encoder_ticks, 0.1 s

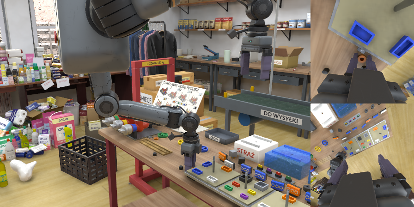R joints 115 15 -113 86 -75 26 160, 529 -78 453, 0 0 -100, 0 -100 0, 94. L joints 2 4 -13 80 -23 -80 -15, 412 158 13, 0 0 -100, -78 -63 0, 28. Torso joints 657. Base. Camera -109 -877 606, 32 91 -25, 94 -34 -2
3361,2213,762,3028,1189,2340,3867,94,2069,2089,1896,2954,1789,1139,1872,28,657,0,0,2048

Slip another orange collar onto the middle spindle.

3361,2213,762,3028,1189,2340,3867,94,2069,2089,1896,2955,1789,1139,1872,0,657,0,0,2048
